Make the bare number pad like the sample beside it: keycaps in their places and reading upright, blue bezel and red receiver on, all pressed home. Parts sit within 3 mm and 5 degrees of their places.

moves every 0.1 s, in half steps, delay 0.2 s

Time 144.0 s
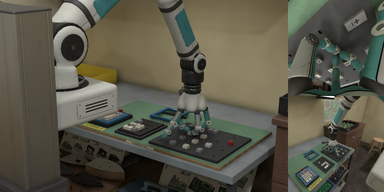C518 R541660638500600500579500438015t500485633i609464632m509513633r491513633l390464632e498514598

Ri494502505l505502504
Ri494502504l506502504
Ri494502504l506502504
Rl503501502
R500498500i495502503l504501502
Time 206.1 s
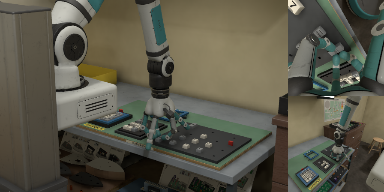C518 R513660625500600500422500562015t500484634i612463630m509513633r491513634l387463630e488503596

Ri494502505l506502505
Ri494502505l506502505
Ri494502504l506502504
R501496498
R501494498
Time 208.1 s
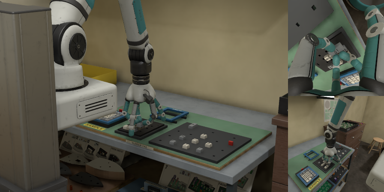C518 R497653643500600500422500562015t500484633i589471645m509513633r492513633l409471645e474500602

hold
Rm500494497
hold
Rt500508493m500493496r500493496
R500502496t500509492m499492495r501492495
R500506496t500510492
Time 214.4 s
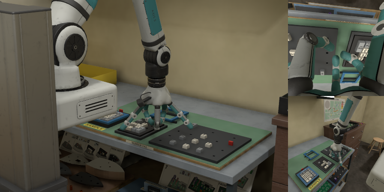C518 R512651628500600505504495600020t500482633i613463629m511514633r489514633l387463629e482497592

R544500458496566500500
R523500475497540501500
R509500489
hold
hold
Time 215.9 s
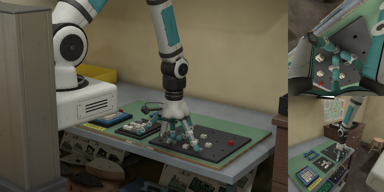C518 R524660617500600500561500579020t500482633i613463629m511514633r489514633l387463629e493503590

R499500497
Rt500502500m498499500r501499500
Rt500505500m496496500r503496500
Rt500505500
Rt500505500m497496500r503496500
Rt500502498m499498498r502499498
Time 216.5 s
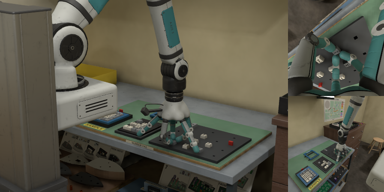C518 R524660617500600500561500579015t500485633i613463629m509513633r490513633l387463629e494504591

Rt500504496i498501502m498497496r503497496l503501503
Rt500506494i494502505m496495494r504495494l506502505
Ri493502506r504495495l506502505
Ri494502505l506502505
Ri494502505m496495496l506502505
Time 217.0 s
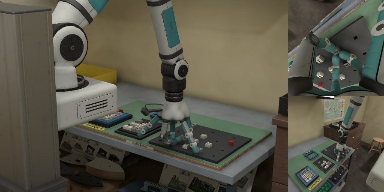C518 R524660617500600500561500579015t500485633i609465632m509513633r490513633l391464632e494504591

Ri494502505l506502505
Ri494502504l506502504
Ri495502503l506502504
Ri497501502l506502504
R501496498i495502503l506502504
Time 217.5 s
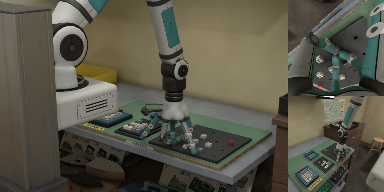C518 R524660617500600500561500579015t500485633i599468640m509513633r490513633l400467640e494504591

R501494498
R498492499
R498488499i497501502l502501501
R499486497
R497482501
R488476523l501501501
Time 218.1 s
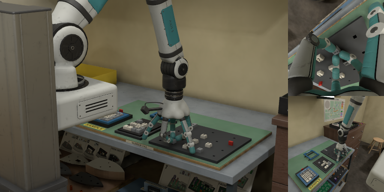C518 R524659617500600500561500579015t500485633i594470643m509513633r490513633l406469643e493503590

R478470552
R465472583i501500499
R454480604500502500500l500500499
R448492613
R452502610i498500501l499499499
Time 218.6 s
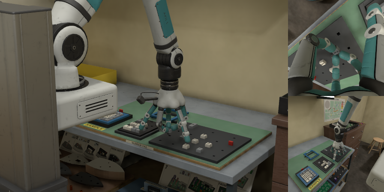C518 R519652628500600500561500579015t500485633i593470644m509513633r490513633l407470644e487500593

R460508590l503501501
R471510564
R487508531
R497506507
hold
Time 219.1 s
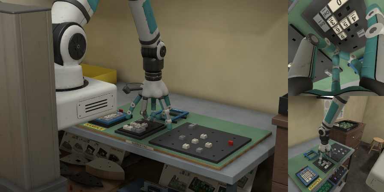C518 R508653655500600499562500578015t500485633i592470644m509513633r490513633l409471644e479506606

hold
hold
R499504497t500508494m494494494r505493494
R499508497m494493494
R501508498500502500500
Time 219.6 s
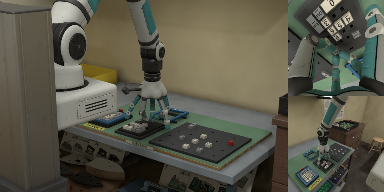C518 R507654656500600500562500578015t500485633i591470645m509513633r490513633l410471645e479507607

R501508498
R500506496
R500504496
R501506498
R501508498
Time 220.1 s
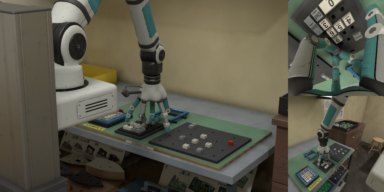C518 R507657656500600500563500578015t500485633i591470645m509513633r490513633l410471645e480509608

R499510497
R498512495
R498516495
R498518495
R498516495
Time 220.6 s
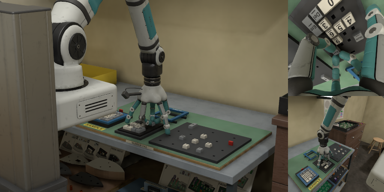C518 R507658656500600500563500578015t500485632i591470645m509513633r490513633l410471645e480510609

hold
hold
R500504496t500504497m497496497r503496497
R499500497t500501500m500499500r500499500
R499498497t500499500m500501500r500501500
Rm501501500r499501500
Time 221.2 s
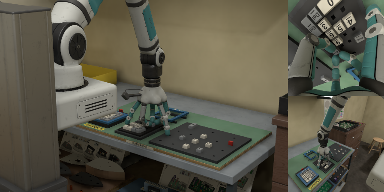C518 R507659656500600500563500578015t500485632i592470645m509513633r490513633l410471644e480510609

Rt500498500m501502500r499502500
hold
Rm501501500
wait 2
R501494498
R501488498
R501482498i504499498l496498498
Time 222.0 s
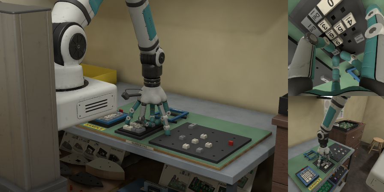C518 R507659656500600500563500578019t500483633i592470645m510515633r489515633l410471644e480510609

R502480494500502500500i512496493l488496493
R513476484500514500500t500499500i516495489l487495492
R531474467500530500500i513496490l487496492
R556476443500552500500i508498493l489496492
R575482425500572500500i505498495l491497493
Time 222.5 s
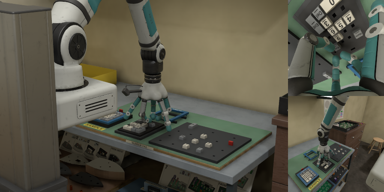C518 R508655655500600500566500575020t500483633i602467639m510515633r489515633l401468640e480507606

R584490414500584500500l494498494
R589494412501588498500i505498496
R590498410501588498500l498499498
R590500410500588500500
R586500413500584500500i504499497
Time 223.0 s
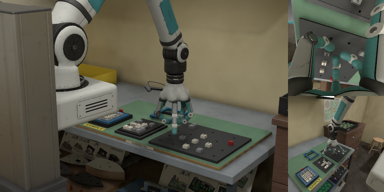C518 R528651636500600500599500517020t500482633i605466636m510515633r489515633l389464630e490503595

R580500418498578499500i504499496
R561500437498560499500
R539500458498540499500i503499497
R519498480499520497500
hold
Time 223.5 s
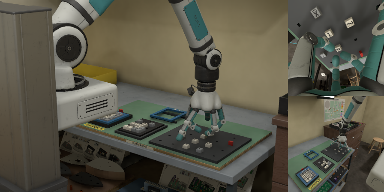C518 R550652614499600500584501446020t500482633i611464631m510515633r489515633l387463629e501505583

hold
hold
hold
hold
hold
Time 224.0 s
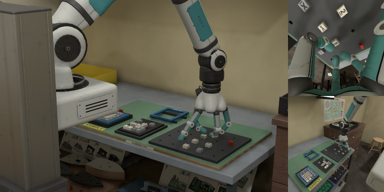C518 R553652611500600500579500438020t500482633i613463629m510515633r489515633l387463629e502505582

R498500499
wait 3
R498508499
R498518499
R501524498
R501524498
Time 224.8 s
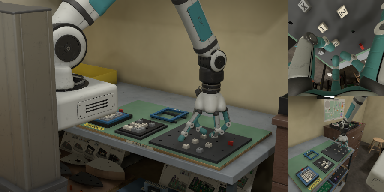C518 R553653612500600500579499438020t500482633i613463629m510515633r489515633l387463629e503506582

R499522497
R498518499
R500510500
R499506497
R499502497
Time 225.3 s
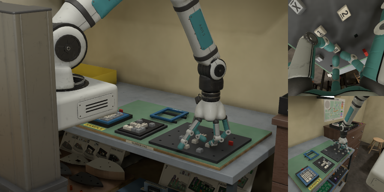C518 R553659612500600500579500438020t500482633i613463629m510515633r489515633l387463629e506510584

hold
Rt500502500m499498500r502498500
Rt500505500m497495500r503495500
Rt500505500
Rt500505500m497495499r504495499
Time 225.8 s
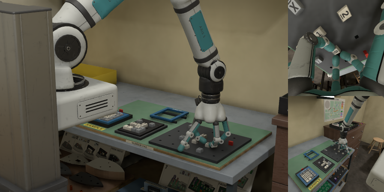C518 R553660612500600500579500438018t500483633i613463629m510514633r490514633l387463629e506511584

Rt500502499m498498498r502498498
Rt500504497i497501503m497496496r503496496l503501503
Rt500506494i494502505m496495494r504495494l506502505
Rl506502505
Rt500506495i494502505l506502505
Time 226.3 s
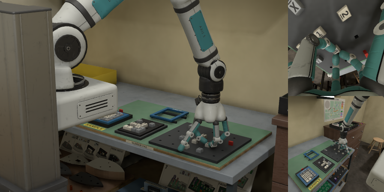C518 R553660612500600500579500438014t500485634i612464630m509512634r491512634l389464630e506511584

Ri494502505l506502505
Ri494502505l506502505
Ri494502504l506502504
Ri494502504l506502504
Ri494502504l506502504
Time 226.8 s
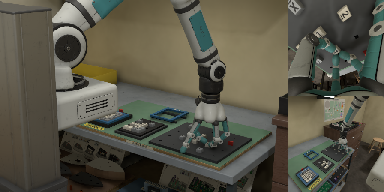C518 R553660612500600500579500438015t500485633i602467638m509513634r491513634l398467638e506511584

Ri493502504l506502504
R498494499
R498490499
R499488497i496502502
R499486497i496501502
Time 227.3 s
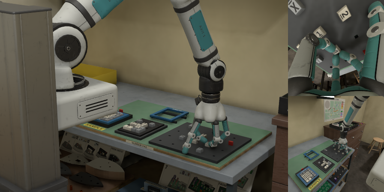C518 R553659612500600500579500438015t500485633i594469643m509513634r491513634l406469643e506511584

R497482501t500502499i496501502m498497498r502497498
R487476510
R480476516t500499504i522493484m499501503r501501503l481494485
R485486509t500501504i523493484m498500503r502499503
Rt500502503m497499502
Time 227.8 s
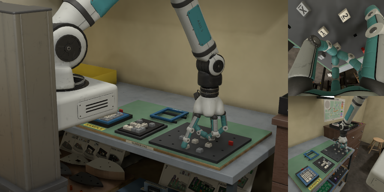C518 R551655613500600500579499438003t500491629i590470645m507507630r493507630l406469643e503508583

Rt500504500m496497500r504497500l493498494
R501498498t500496500m501502499r500502499
R502494494t500492500m503506499r498506499
R506490492t500490500m504508499r496507499
R509488489
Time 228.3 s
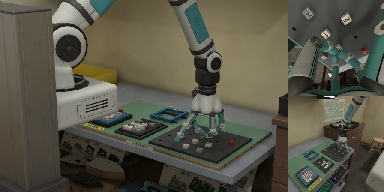C518 R550654614500600500579499438004t500491632i612464629m507507633r493508633l387463629e502506584

R511490489
R508494490
R505498493
R502498494
hold
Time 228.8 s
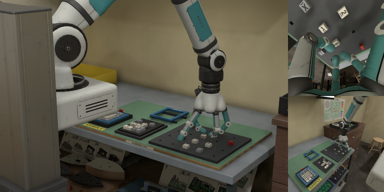C518 R553652612500600500579500438019t500482632i612464629m510514633r490514633l387463629e502505582

hold
R500508500
R499520502502500501500
R497526501
R498526499
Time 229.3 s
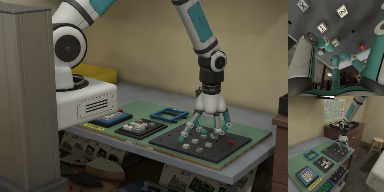C518 R553653612500600500579500438019t500482632i612464629m511515633r489514633l387463629e503506582

R499522497
R499518497
R499512497
R498506499
hold
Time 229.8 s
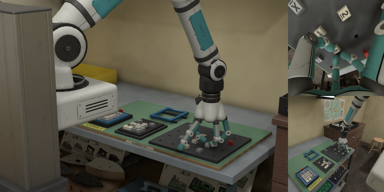C518 R553660612500600500579500438019t500482632i612464629m511515633r489514633l387463629e506510584

hold
R501498498t500502500m499499500r501498500
Rt500505500m497496500r503496500
hold
Rt500505500m497496500r502498500
Rt500501499m499499499r502498498
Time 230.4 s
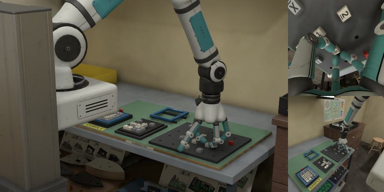C518 R553660612500600500579500438016t500484632i612464629m510514633r490513633l387463629e506511584

Rt500503497i498501502m498497497r503497496l502501502
R499502497t500505495i494502505m497495495r504495495l505502504
Rm497496496l506502505
Ri494502505l506502505
Rt500506496i494502505l506502505
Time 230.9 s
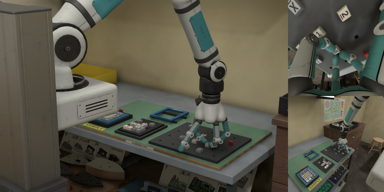C518 R553660612500600500579500438015t500485633i609465632m509512633r491513634l390464631e506511584

Ri494502505m496495496l506502505
Ri494502504l506502504
Ri494502504l506502504
Ri493502504l507502504
R498498499i493502504l507502504
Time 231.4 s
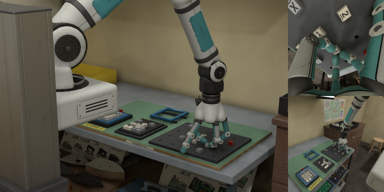C518 R553660612500600500579500438015t500485633i601468639m509513633r491513634l399467638e506511584

R498494499i493502504l506502504
R498492499i493502504l505502503
R499488497l505502503
R499486497
R497482501
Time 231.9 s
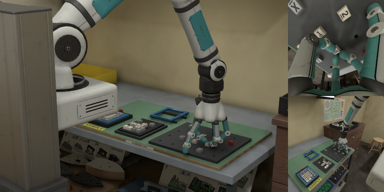C518 R553659612500600500579500438015t500485633i592470644m509513633r491513634l407470643e506510584

R486474512
R471468523
R448472541
R428480559
R412490570
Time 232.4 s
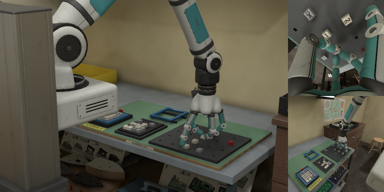C518 R548653615500600500579500438015t500485633i590471645m509513633r491513634l410471645e502506584

R407496576
R405498577
R404498575
R406498575
R407498576
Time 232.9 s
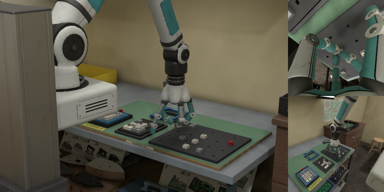C518 R524651636500600500579500438015t500485633i590471645m509513633r491513634l410471645e489502594

R412502571
R420506562501502503500
R442508545
R464508528
R482508512
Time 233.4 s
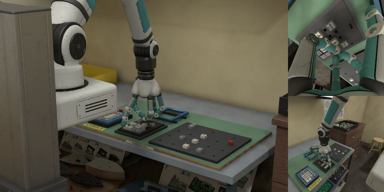C518 R500652655500600500578500438015t500485633i590471645m509513633r491513634l410471645e476504605

R495504502
hold
hold
hold
hold
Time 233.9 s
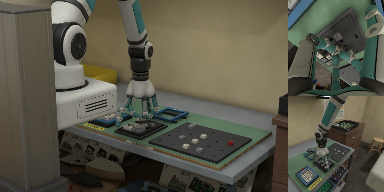C518 R497654658500600500578500438015t500485633i590471645m509513633r491513634l410471645e474505608

hold
R502498496
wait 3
R501504498500498500500t500508494m495494495r504493495
R501508498m494494494r505492494
R499508497t500509493
R499506497501500498500i499500500l501500500
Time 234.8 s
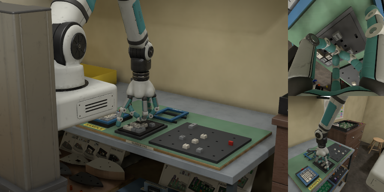C518 R497655658500600500579500438015t500485633i590471645m509513633r491513634l410471645e474506608

R499506497
R501506498
R501506498
R502506496
R500508496
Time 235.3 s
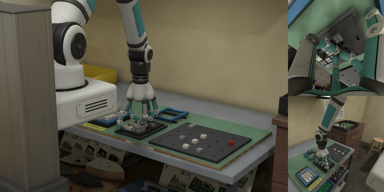C518 R497657658500600500579500438015t500485633i589471645m509513633r490513634l411471645e474507609

R500510496
R500510496
R500512496
hold
hold
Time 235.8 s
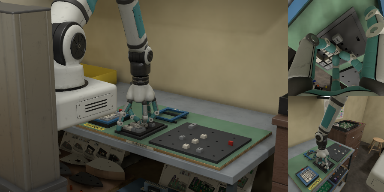C518 R497658658500600500579500438015t500485632i589471645m509513633r490513633l411471645e475508610

R500504496t500506496m496495496r504494496
R501498498t500502499m498498499r501498499
R501496498t500499500m500501500r500501500
hold
R500492496t500498500m501501500r499501500
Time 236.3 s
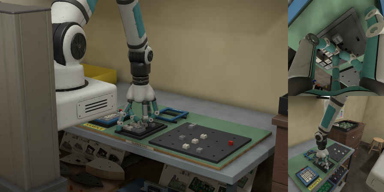C518 R497658658500600500579500438015t500485632i589471645m509513633r490513633l411471645e475508610

R500488496t500498500i503499499m502502500r498502500l497499499
Ri512496493r499501500l487496493
Ri516495491m501501500l484495491
Ri517495488l483494488
Ri512496491r500500499l488496491
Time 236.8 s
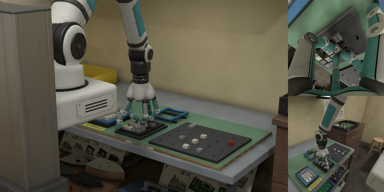C518 R497657658500600500579500438019t500483632i595469642m510515633r489514633l404469642e474507609

R501496498l492497493
R501492498l495498496
R502490496498500499500i504499497
R506492492494500493500i504499496
R512496488491500490500
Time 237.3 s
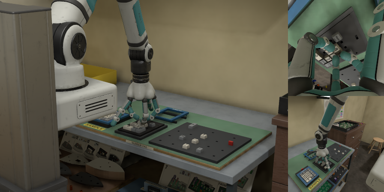C518 R497656658500600500579500438019t500482632i608465634m511515633r489514632l388464630e474507609

R514498486491500490500i503499497
R514500488491500490500
R508504492l500500499
R502508494499500497500
R499510497l499500499
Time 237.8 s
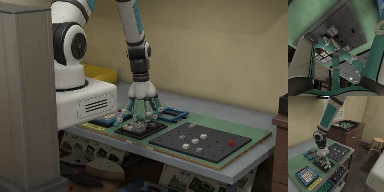C518 R501655655509599492578489439019t500482632i612464629m511515633r489514632l388463630e473507610

R497512497
R497514497
R497516497t500497503
R498516495t500495505
R500514494
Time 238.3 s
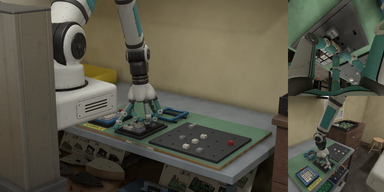C518 R500658655509599493578489439017t500486629i613463629m511515633r489514632l387463629e473508611

Rt500494506
Rt500493507r500501501
Rt500492508
Rt500492509r500501502
R500506494t500491509
R500492494t500490510
